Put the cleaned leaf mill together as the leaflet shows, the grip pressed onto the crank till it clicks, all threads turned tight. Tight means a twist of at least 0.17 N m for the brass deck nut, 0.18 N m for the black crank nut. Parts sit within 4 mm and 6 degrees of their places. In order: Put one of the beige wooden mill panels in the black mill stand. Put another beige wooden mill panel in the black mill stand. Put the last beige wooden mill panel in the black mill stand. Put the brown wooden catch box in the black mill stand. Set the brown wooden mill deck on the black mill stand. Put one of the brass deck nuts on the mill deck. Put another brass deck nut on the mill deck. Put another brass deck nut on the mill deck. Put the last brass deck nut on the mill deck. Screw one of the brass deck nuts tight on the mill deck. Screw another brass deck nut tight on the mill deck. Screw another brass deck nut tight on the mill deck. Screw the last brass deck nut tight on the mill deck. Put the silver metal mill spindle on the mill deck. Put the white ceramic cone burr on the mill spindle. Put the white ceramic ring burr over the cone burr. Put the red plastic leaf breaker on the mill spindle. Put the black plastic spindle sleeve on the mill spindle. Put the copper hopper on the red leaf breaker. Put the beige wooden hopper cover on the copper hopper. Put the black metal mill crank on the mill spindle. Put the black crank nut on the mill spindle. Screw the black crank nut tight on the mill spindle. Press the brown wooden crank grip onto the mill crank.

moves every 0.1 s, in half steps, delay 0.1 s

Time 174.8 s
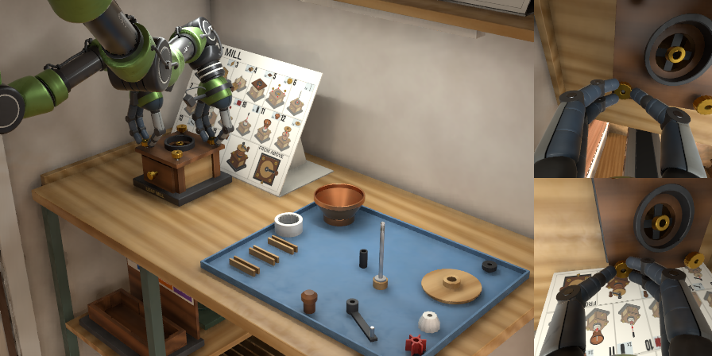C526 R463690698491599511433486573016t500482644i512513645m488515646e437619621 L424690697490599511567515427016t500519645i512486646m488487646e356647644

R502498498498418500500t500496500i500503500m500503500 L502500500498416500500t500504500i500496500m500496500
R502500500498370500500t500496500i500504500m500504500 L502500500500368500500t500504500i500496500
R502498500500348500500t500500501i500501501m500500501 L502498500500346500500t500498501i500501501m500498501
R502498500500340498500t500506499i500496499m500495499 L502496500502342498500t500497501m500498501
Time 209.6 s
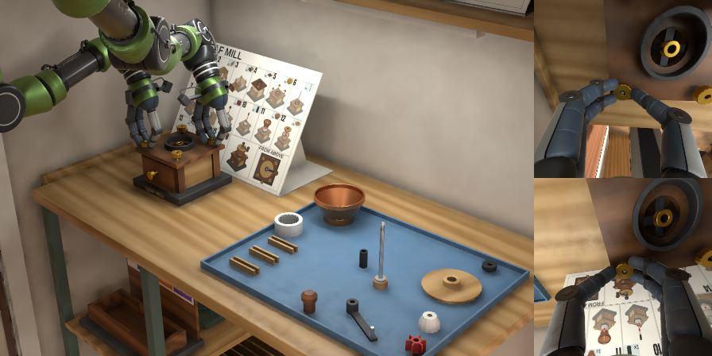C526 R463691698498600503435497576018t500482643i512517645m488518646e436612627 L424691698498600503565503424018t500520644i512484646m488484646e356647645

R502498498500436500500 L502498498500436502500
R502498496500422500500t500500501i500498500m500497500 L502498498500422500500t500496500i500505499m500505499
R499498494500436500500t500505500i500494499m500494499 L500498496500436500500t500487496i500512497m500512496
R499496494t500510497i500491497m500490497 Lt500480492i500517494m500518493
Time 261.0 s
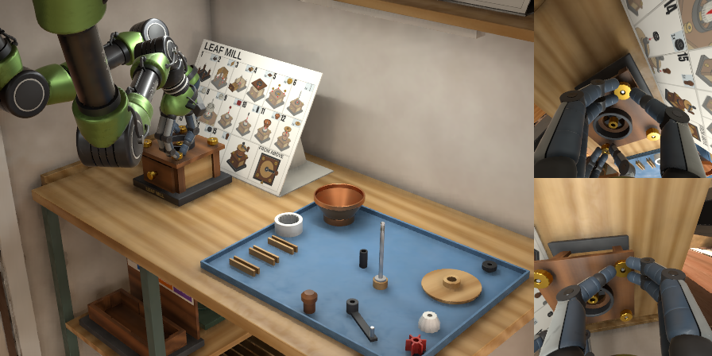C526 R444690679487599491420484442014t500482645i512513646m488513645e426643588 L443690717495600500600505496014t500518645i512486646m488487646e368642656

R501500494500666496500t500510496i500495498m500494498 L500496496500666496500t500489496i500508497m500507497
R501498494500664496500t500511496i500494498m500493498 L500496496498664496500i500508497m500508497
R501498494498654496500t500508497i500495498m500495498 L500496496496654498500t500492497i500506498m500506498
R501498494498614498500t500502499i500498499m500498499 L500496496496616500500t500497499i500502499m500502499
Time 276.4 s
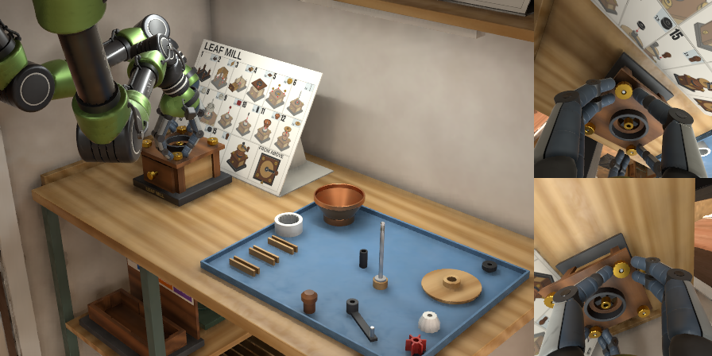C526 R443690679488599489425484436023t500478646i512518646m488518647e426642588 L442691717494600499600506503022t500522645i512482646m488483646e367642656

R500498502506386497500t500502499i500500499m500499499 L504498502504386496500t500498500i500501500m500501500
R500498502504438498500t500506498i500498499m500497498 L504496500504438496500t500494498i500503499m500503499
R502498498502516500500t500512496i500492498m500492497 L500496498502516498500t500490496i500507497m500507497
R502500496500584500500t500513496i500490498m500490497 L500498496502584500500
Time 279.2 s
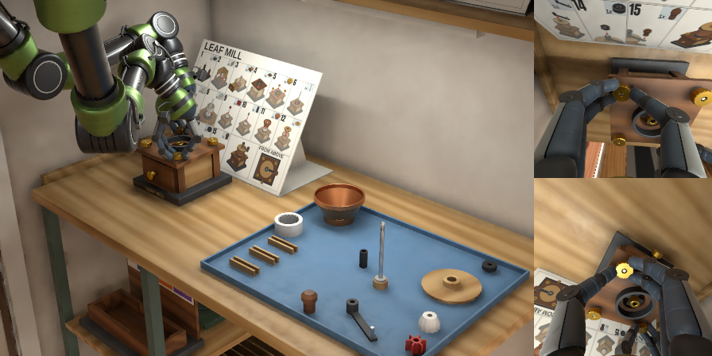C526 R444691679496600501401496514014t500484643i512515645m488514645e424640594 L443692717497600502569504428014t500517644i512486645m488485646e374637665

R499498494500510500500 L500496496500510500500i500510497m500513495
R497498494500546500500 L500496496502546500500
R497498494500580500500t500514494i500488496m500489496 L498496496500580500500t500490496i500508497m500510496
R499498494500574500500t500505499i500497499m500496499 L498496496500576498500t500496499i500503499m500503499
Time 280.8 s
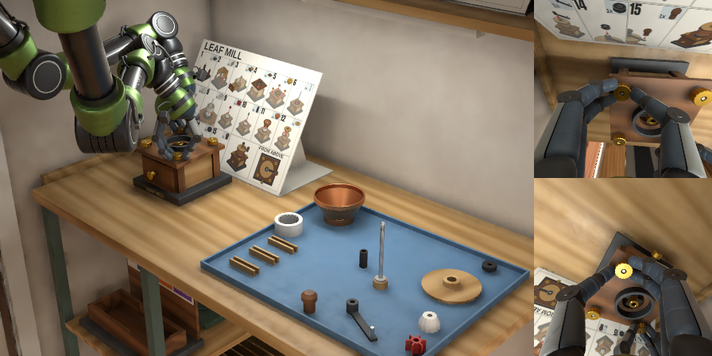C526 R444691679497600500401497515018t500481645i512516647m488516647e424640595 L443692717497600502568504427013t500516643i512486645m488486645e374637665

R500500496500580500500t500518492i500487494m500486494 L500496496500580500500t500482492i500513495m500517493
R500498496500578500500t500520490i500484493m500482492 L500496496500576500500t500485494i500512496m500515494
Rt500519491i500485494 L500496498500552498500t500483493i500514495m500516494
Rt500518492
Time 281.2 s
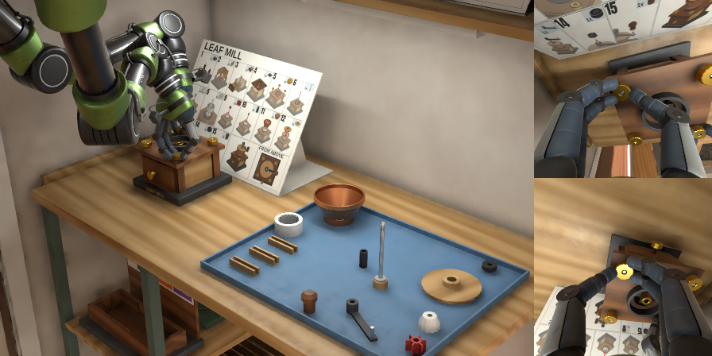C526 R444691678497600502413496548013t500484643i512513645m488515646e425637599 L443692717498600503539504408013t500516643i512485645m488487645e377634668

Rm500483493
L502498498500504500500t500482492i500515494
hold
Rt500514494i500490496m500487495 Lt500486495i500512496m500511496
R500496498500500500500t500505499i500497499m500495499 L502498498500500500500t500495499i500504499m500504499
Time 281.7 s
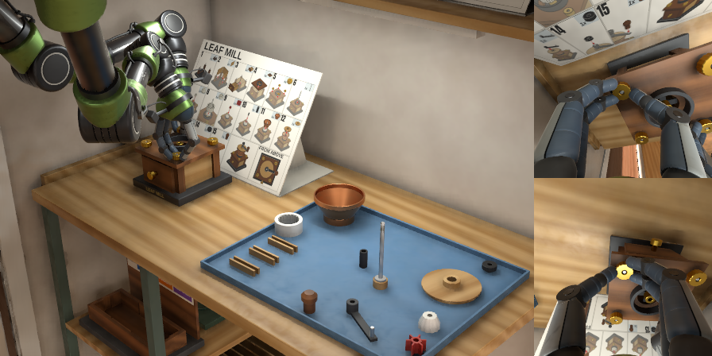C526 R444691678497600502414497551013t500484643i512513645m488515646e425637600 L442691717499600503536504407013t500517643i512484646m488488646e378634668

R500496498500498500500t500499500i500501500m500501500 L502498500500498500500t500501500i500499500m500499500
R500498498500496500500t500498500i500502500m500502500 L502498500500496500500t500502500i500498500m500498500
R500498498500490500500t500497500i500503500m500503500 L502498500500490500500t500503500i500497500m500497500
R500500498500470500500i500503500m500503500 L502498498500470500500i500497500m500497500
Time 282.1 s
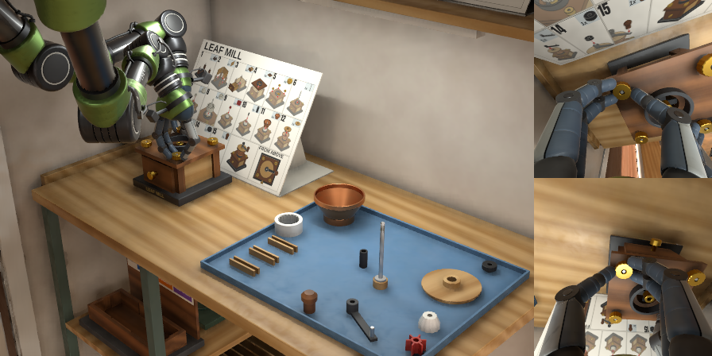C526 R444691678497600502413497549019t500481644i512516646m488517646e425637600 L443691717498600503537503407019t500520644i512482646m488485646e378634668

R502500498500448500500 L502498498500446500500t500502500
R500500498500426500500t500500499 L500498496500426500500m500499499
R500498498500418500500t500501501i500498501m500496500 L500498496502418500500t500499501i500503500m500499500
R500498496500434500500t500507502i500497501 L500498496502434498500t500492502i500504501
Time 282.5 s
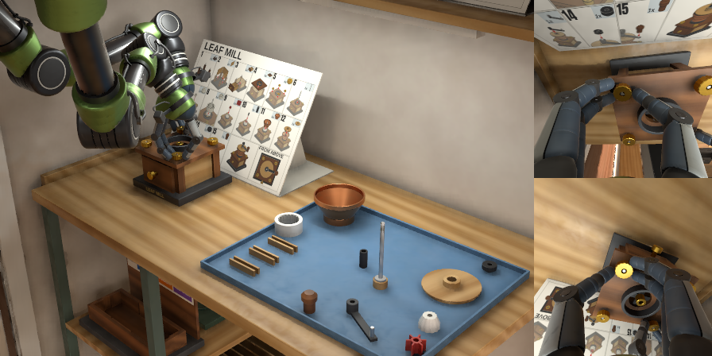C526 R444691679496600500402496519021t500480644i512517646m488519646e424639595 L443691717497600502565504424023t500521644i512480646m488483646e374637665

R500498498502458500500i500497501m500496500 Lm500498501
R500498498502482500500t500496501i500495500m500500501 Lt500496500i500504500
R500500498502496500500t500509496i500491497m500491497 L500500498500496500500t500496497i500505498m500504499
Rt500520489i500483492m500482492 Lt500485492i500514494m500513495
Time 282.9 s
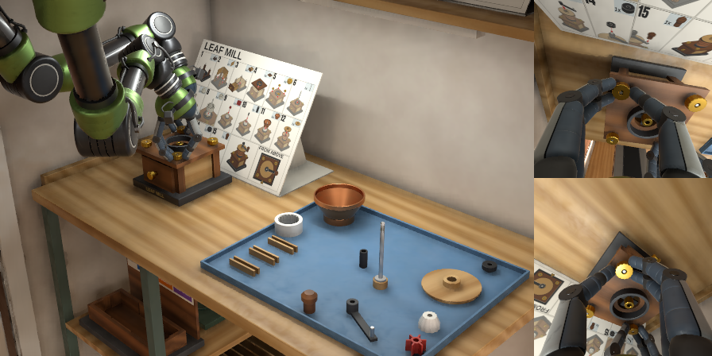C526 R444691678496600500400496501018t500481646i512515647m488516647e424641593 L443691717497600503577504437018t500517646i512482647m488482646e372638663

R500500498500508500500t500527485i500480490m500479490 L500500498500508500500t500475486i500521490m500521491
R500498498500532500500t500520491i500485494m500485494 L500498498500530500500t500477488i500519492m500517493
R500496498500558500500t500521490i500484493m500482493 L498496498500556500500t500475487i500521491m500518493
R500496498500580500500t500523488i500482492m500479491 L498496498500578500500t500475486i500522490m500519492
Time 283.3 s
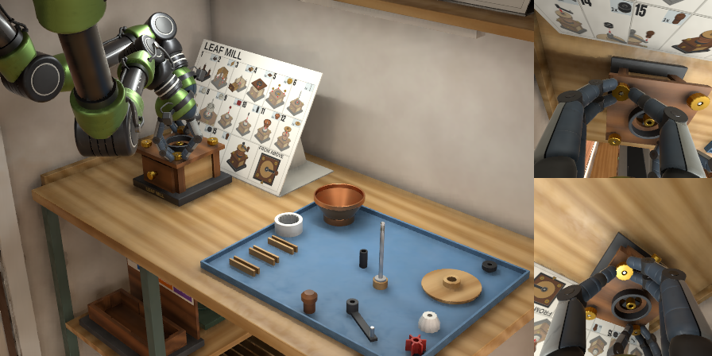C526 R444691678496600500401496514014t500484644i512513646m488516646e424640594 L443692717497600503569504428012t500515644i512485646m488486645e374637664

R500496500500586498500t500525486i500481491m500476489 L498496498500586500500
R500496500500566498500t500525487 L498496498500566500500
R500496500500540498500i500483492m500475488 L500496500498540500500
R500496500t500524488
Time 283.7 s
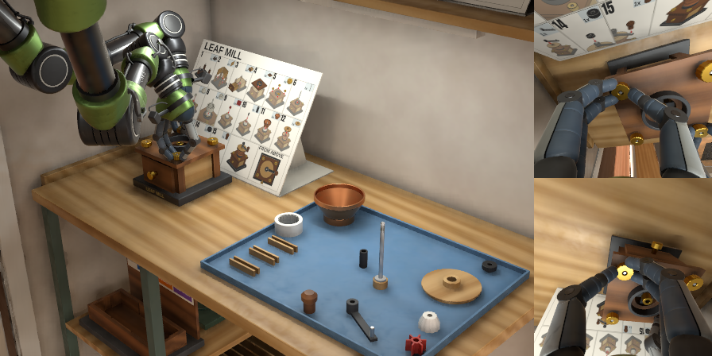C526 R444691678497600502413496550012t500485643i512511645m488516646e425637599 L443692717499600503537504407012t500515643i512484646m488487645e377634668

hold
R500496502500504500500
hold
hold
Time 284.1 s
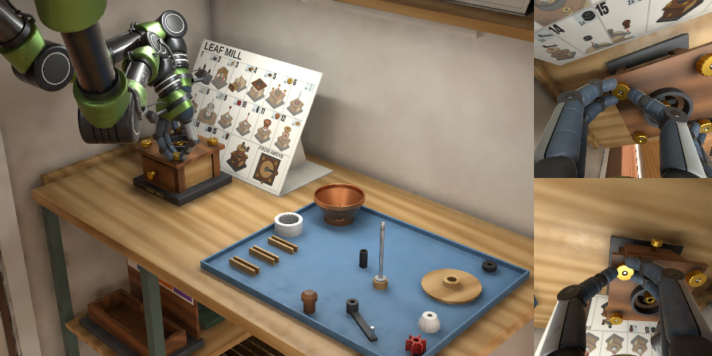C526 R444691678497600502414496551012t500485643i512512645m488516646e425637600 L443692717498600503536503407012t500515643i512484646m488487645e378634668

Rt500518492i500487494m500481492 Lt500481491i500518493m500512495
Rt500506498i500495499m500493498 Lt500493497i500506498m500504498
Rt500499500i500501500m500501500 Lt500501500i500499500m500499500
Rt500498500i500502500m500502500 Lt500502500i500498500m500498500
Rt500498500i500503500m500503500 Lt500502500i500497500m500497500
Rt500497500i500503500m500504500 L500498500502502500500t500502500i500497500m500497500
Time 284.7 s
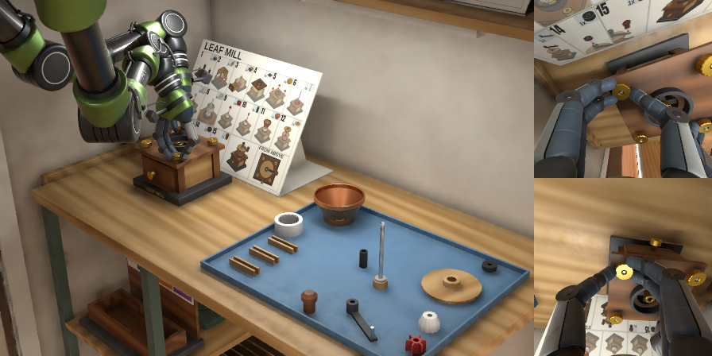C526 R444691678497600502414496551017t500482644i512514646m488518647e425637600 L443691717499600503536503407018t500518644i512482646m488485645e378634669

L500498498t500502500
Ri500502499 Lm500498500
Rt500501500 Lm500499500
Lm500499500
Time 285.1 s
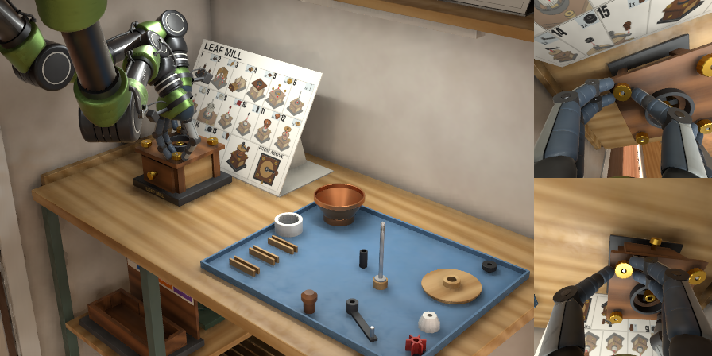C526 R444691679497600502414496552023t500480644i512518645m488521647e425637600 L443691717499600504535504406023t500520644i512479646m488482645e378634668

Lt500502500i500499500m500497500
Ri500499500 Lt500503501i500498500m500497501
R500496496 L500494498m500497501
R504478498500500502500 L500480496500498496500t500502501m500498501
R512462499503502506500t500499500i500503500m500502500 L497464494503498488500
R544456500512510521500t500497501i500505501 L493464489507492467500m500499500
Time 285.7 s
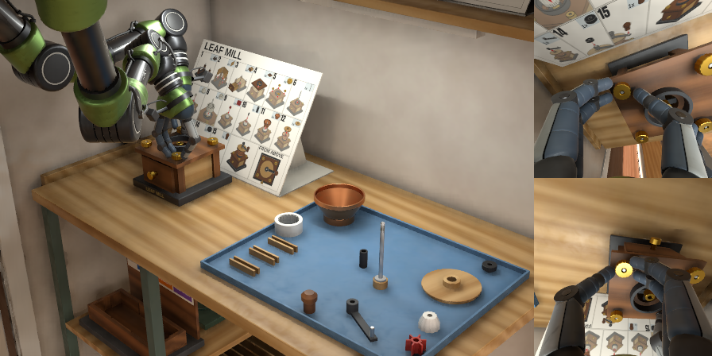C526 R444689679496600502415496552022t500481644i512518645m488522647e425637600 L443689717501600504535503407028t500523645i512477646m488478646e377634668

R580464498520518536500t500496501i500505501m500502500 L486470481513488445500m500499500
R617482487531528553500t500496501i500504501 L479472464519482424500t500501500
R640500477540538565500t500497501m500501500 L473468446522478412500
R645512462549546570500 L469458427525474405500
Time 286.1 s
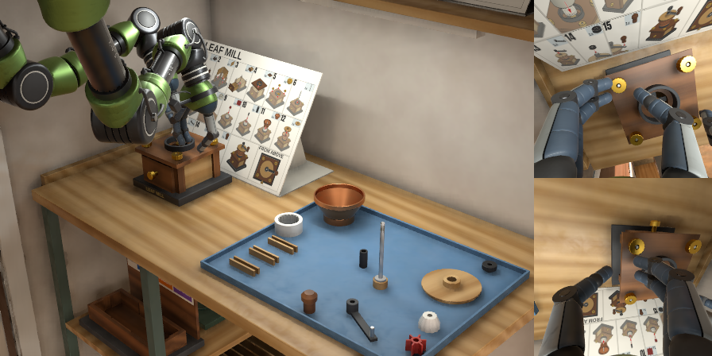C526 R459685678474595517426469560030t500476645i512523647m488523647e435638597 L441685713533593513543497410029t500524645i512477646m488477646e362644655

R640518453555554571500 L463450411527472403500
R625518446559560567500t500499500 L462442395529470401500
R613516443558566565500 L457438384531468401500
R603510442558570561500 L450438374531466405500
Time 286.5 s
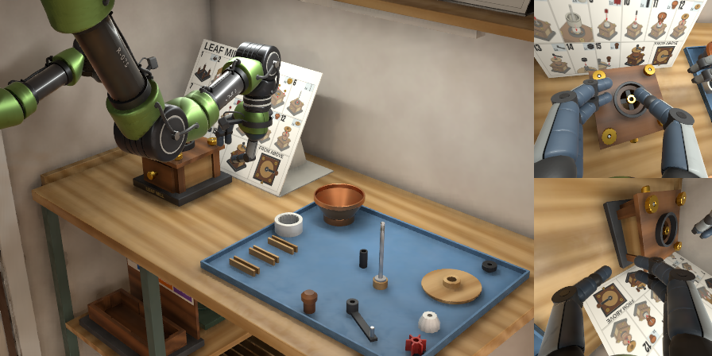C526 R479688672453570553464430561032t500475645i512523647m488524647e446641585 L437676699571562532551485415030t500524645i512477646m488477646e339649625

R597504441558572559500 L440444373532464409500
R595498439558574557500 L421458387528464417500
R592494435555576555500 L399472407527462423500
R592490431553578553500 L377480429525460427500
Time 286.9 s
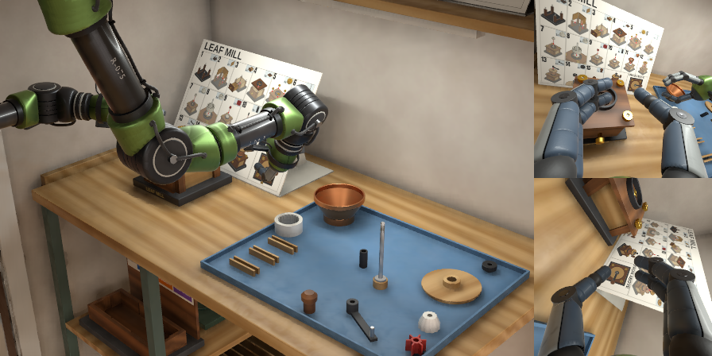C526 R494688664463535586511409541032t500475645i512524647m488524647e447644572 L428667681583519552555473421030t500524645i512477646m488477646e318641601

R591488425551580551500 L360480443527458429500
R591488417551582549500 L353476452527458429500
R588490407551582549500 L355472457526458433500
R587494397551582547500 L374474468523462444500
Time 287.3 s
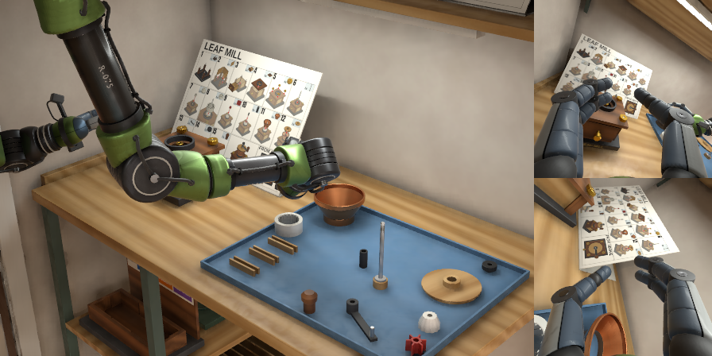C526 R509685652499503600546411503032t500475645i512524647m488524647e441647563 L408663672572482567558461428030t500524645i512477646m488477646e309634593

R584498388551582547500 L399478475518468458500
R579504378551584547500 L432486486511478473500
R572510369551584547500
R563520359551584549500
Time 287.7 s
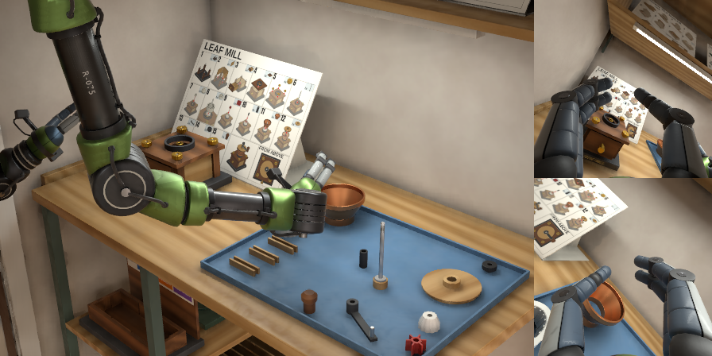C526 R523685634544483588558430458032t500475645i512524647m488524647e432648557 L395659669557464574559456433030t500524645i512477646m488477646e303632595

R554526350551584549500
R539536344551584549500
R525544339549584550500
R507554339549582550500
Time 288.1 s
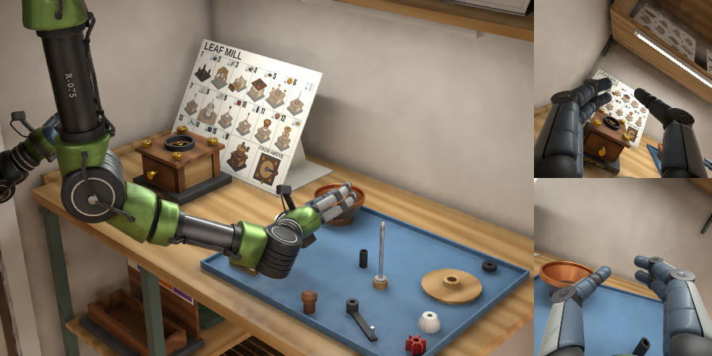C526 R532690610582481555545462419032t500475645i512524647m488524647e421649554 L394659669556463574560456433030t500524645i512477646m488477646e303632595

R493556344549582548500
R487550365546576544500
R492540390542568536500
R513528428531546525500
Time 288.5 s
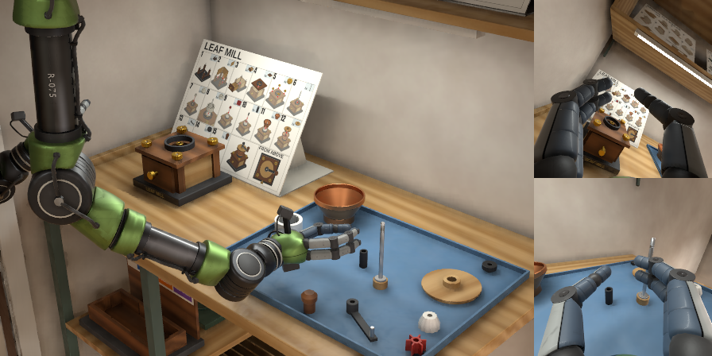C526 R532698586599495513513492401032t500475645i512524647m488524647e410648552 L394659669556463574560455433030t500524645i512477646m488477646e303632595

R535518465
R537508488507512505500
R526502498
hold
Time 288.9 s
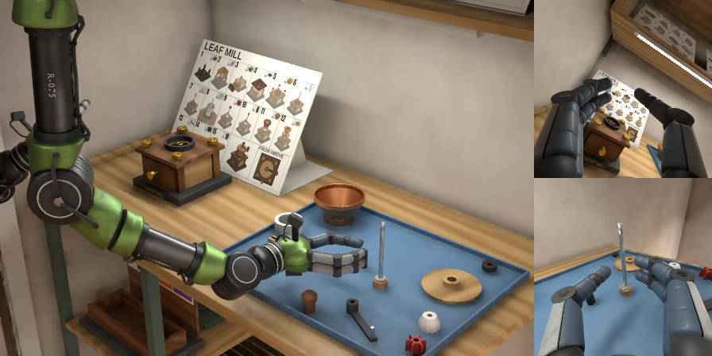C526 R536700581600500502502500400032t500475645i512524647m488524647e412649552 L394659669556463574560456433030t500524645i512477646m488477646e303632595

hold
R500498500
hold
hold
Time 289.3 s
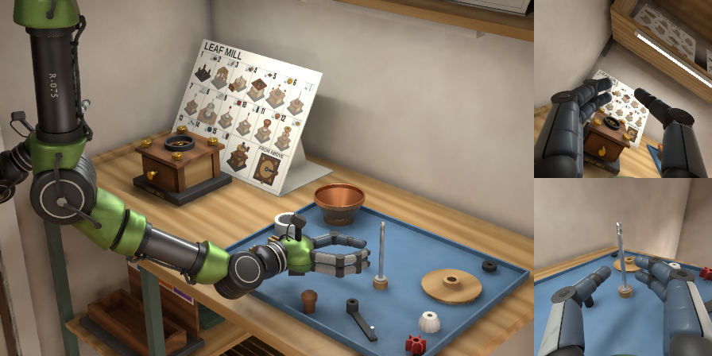C526 R537700581600500501501500400032t500475645i512524647m488524647e413649553 L394659669556463574560455433030t500524645i512477646m488477646e303632595

hold
R500500502 L500500502
R500500504
L500500502
hold
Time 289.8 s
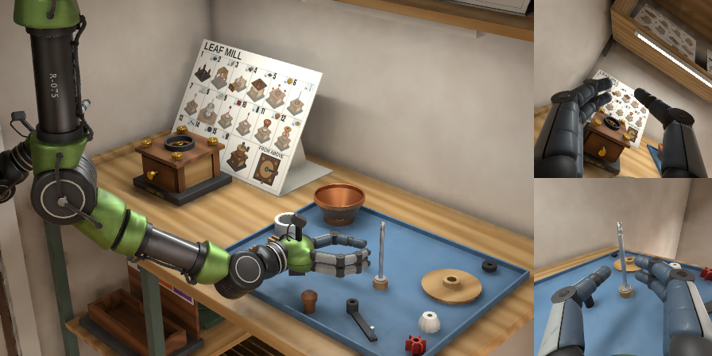C526 R537700582600500501501500400032t500475645i512524647m488524647e413649552 L394659669556463574560455433030t500524645i512477646m488477646e303632595

hold
R512502499
R524504500502500498500
R536506499
R540508500 L500500500
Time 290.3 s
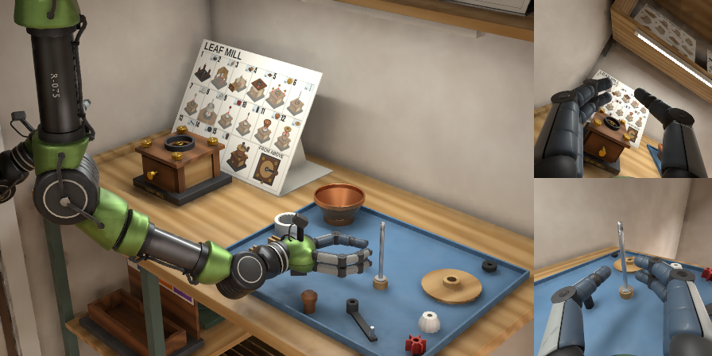C526 R539701582600500501501500400032t500475645i512524647m488524647e416649553 L394659669556463574560455433030t500524645i512477646m488477646e303632595

R536506499
R528504499
R516502500
L498500500
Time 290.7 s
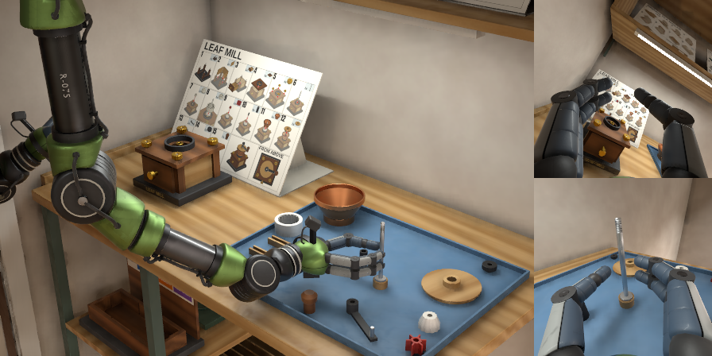C526 R545702582600499501501500400032t500475645i512524647m488524647e422649554 L394659669556464574560456433030t500524645i512477646m488477646e304632595

hold
R500500500
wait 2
Rt500504500i500496500m500495500
Rt500505500i500495500
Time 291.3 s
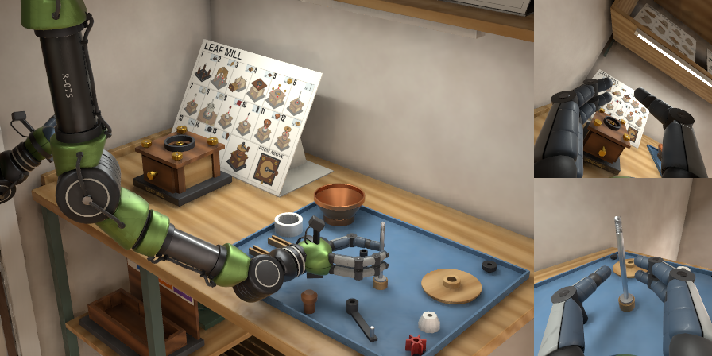C526 R545702582600499501501500400028t500477645i512522647m488522647e423649554 L394659669556463574560456433030t500524645i512477646m488477646e304633595

Ri500495500m500494500
R500498498t500505500i500495500m500494500
Rt500505500i500495500m500494500
Rt500505500i500495500m500494500
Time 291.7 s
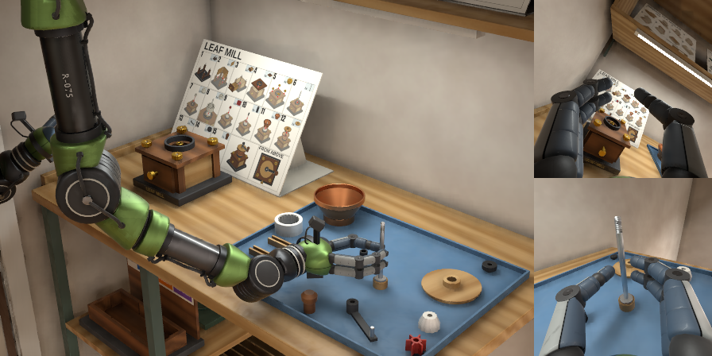C526 R545702582600499501501500400018t500482645i512517647m488516647e423649554 L394659669556463574560455433030t500524645i512477646m488477646e304633595

Rt500505500i500495500m500494500
Rt500505500i500495500m500494500
Rt500505500i500495500m500494500
Rt500505500i500495500m500494500
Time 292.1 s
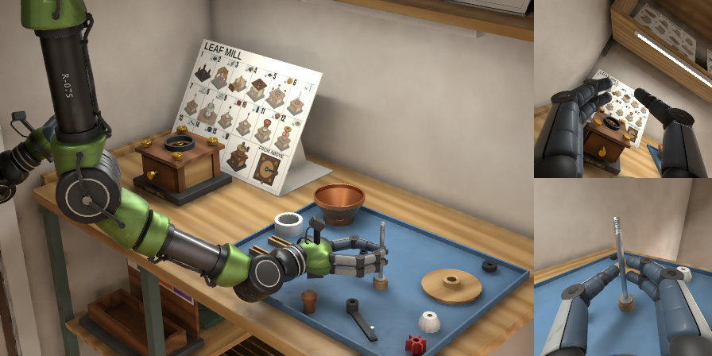C526 R545702581600499501501500400006t500487646i512511647m488510647e423649554 L394659669556463574560455433030t500524645i512477646m488477646e304633595

Rt500499500i500495500m500499499
Rt500502499i500499499m500497498
Rt500506497i500497498m500494497
Rt500509497i500497498m500493498
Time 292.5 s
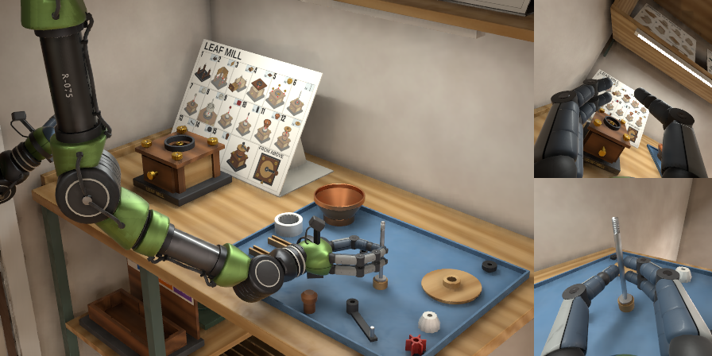C526 R545702581600499501501500400005t500487646i512509647m488509647e423649554 L394659669556463574560455433030t500524645i512477646m488477646e304633595

Rt500508497i500496498
R498496500
R498494500m500493497
R498490500
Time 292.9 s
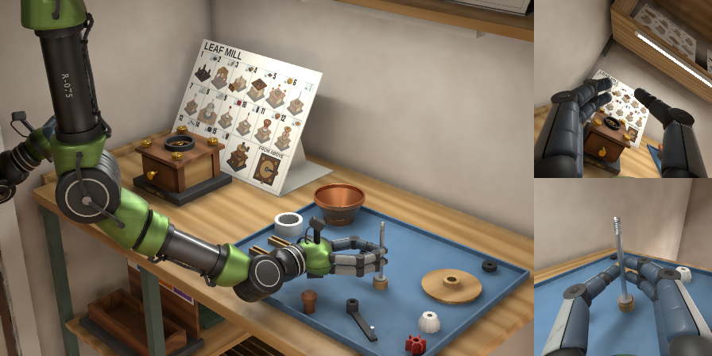C526 R545702581600499501501500400004t500488645i512509646m488509647e422649554 L394659669556463574560456433030t500524645i512477646m488477646e304633595

R500488500
hold
R500492500500500500500
hold
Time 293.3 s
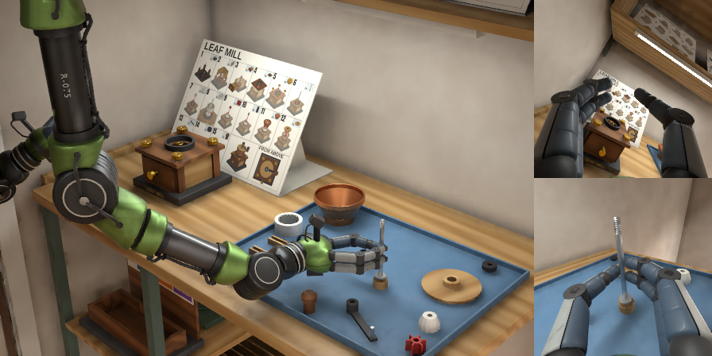C526 R545700581600499501501500400004t500488645i512509646m488509647e421649554 L394659669556463574560455433030t500524645i512477646m488477646e304633595

hold
hold
R498478502500498500500
R493458511500494500500
R478440540500484500500
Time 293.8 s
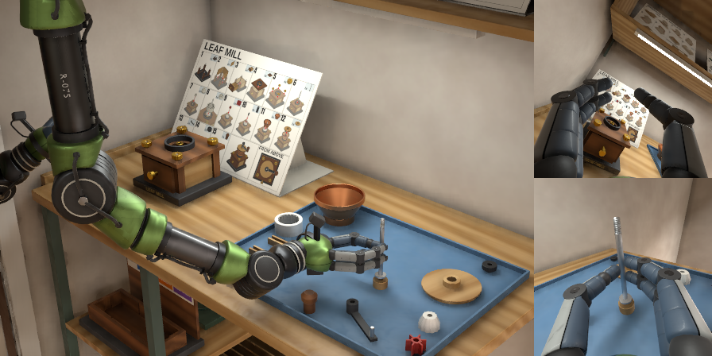C526 R545699582600500502502500400004t500488645i512509646m488509647e419649554 L394659669556463574560456433030t500524645i512477646m488477646e304633595

R457436574502472498500
R438438610502464498500
R424444634502460498500
R415452647500460498500
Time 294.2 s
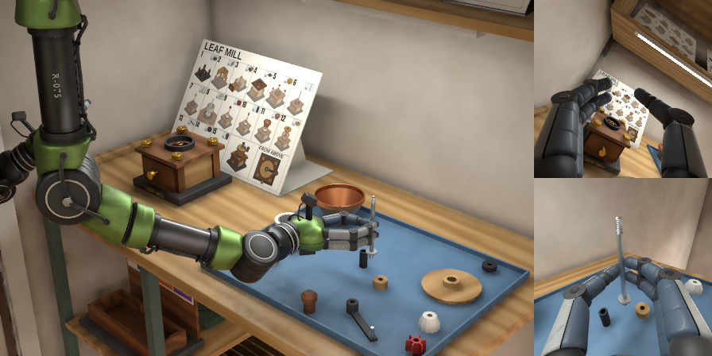C526 R539689594599499515515501401004t500488645i512510646m488509647e412648551 L394659669556463574560455433030t500524645i512477646m488477646e304633595

R410458653500460498500
R404466654500460498500
R402468654502460498500
R396472650502460498500
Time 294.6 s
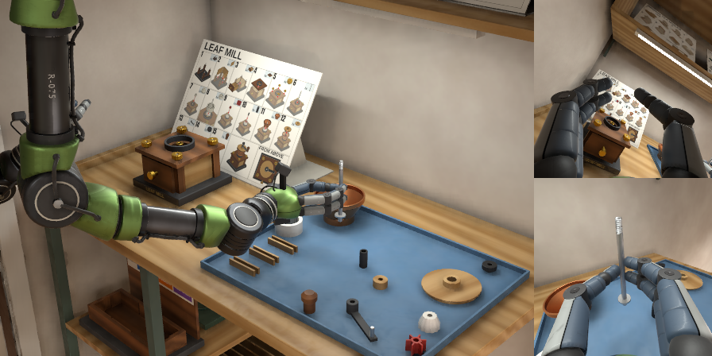C526 R525683618594499535535501406004t500488645i512510646m488509647e409648547 L394659669556463574560455433030t500524645i512477646m488477646e304633595

R394474649502462500500
R387476645500462500500
R383476644500462500500
R379476640500464500500
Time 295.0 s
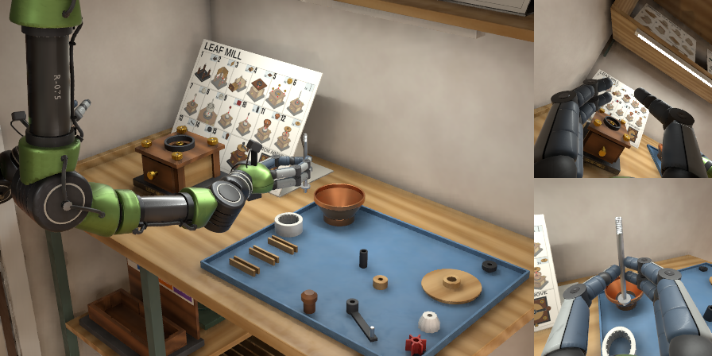C526 R509679641585498553553501415004t500488645i512510646m488509647e411648544 L394659669556463574560455433030t500524645i512477646m488477646e304633595

R374476636500464500500
R370476631500464500500
R365476625500464500500
R361474622500464500500
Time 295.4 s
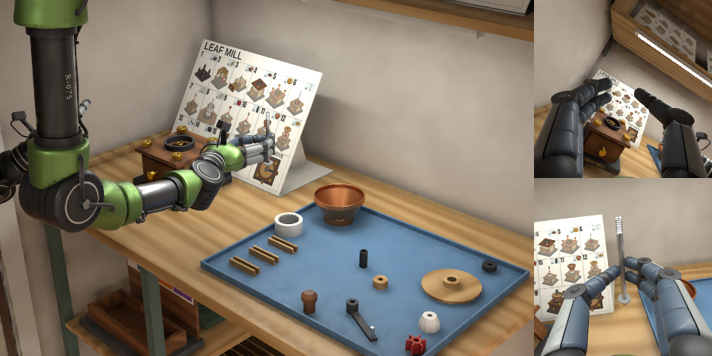C526 R486675665572498569569501428004t500488645i512510646m488509647e416648544 L394659670556463574560455433030t500524645i512477646m488477646e304633595

R356474618500466500500
R352474612498466498500
R349474607498466498500
R349478601498468500500
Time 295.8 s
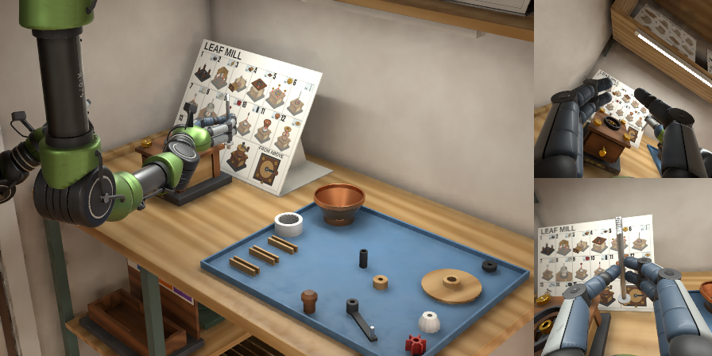C526 R467671681561498579579501439004t500488645i512510646m488509647e420649548 L394659670556463574560455433030t500524645i512477646m488477646e304633595

R358484590498470500500
R388502569500476500500
R424520543500482500500
R460522522
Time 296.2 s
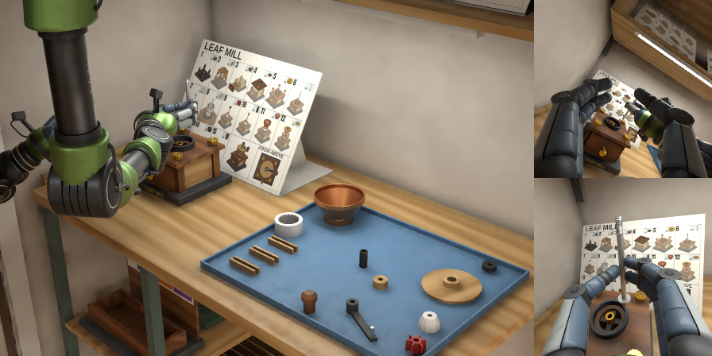C526 R446670694549499587587500451004t500488645i512510646m488509647e422649555 L394659670556464574560455433030t500524645i512477646m488477646e304633595

R481516508
hold
R498502500
hold
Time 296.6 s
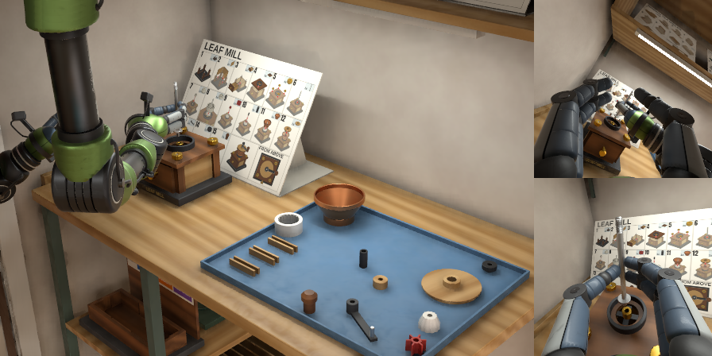C526 R442672696546499589589500454004t500488645i512510646m488509647e422649556 L394659670556464574560455433030t500524645i512477646m488477646e304633595

hold
R502508500498500498500
R502516500495500494500
R502520500
R502518500496500496500
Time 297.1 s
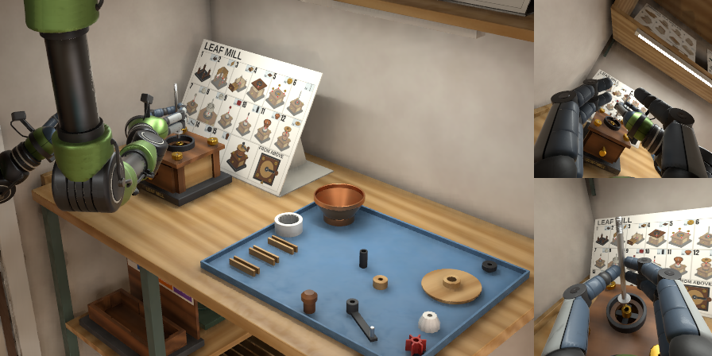C526 R443674696546499589589498454004t500488645i512510646m488509647e422649557 L394659670556463574560455433030t500524645i512477646m488477646e304633595

hold
hold
hold
hold
hold
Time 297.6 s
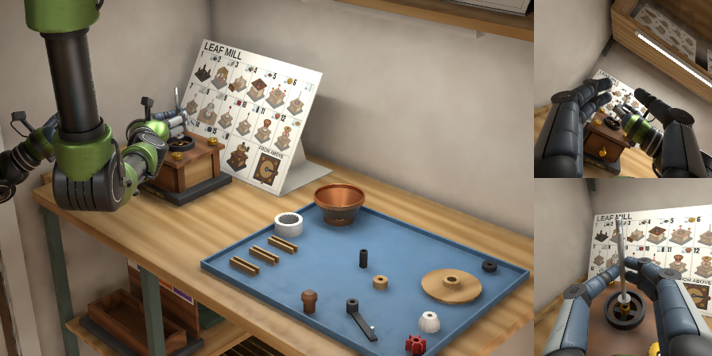C526 R443676697546500589589497454004t500488645i512510646m488509647e422649557 L394659670556463574560455433030t500524645i512477646m488477646e304633595

hold
hold
R498498498
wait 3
R500502496
R500504496
R502508496
R502510498
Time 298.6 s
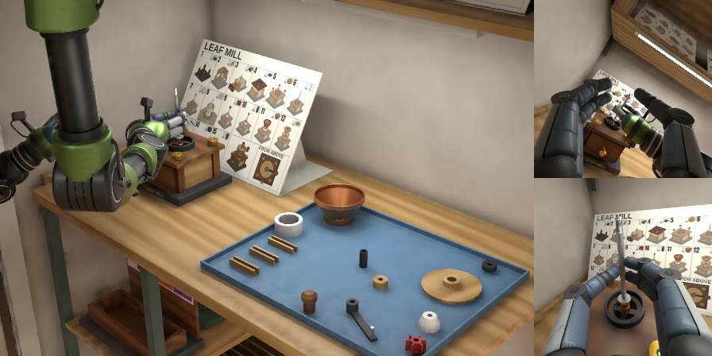C526 R443676696546500589589497454004t500488645i512510646m488509647e422649557 L394659670556463574560455433030t500524645i512477646m488477646e304633595

Rm500494498
hold
hold
hold
hold
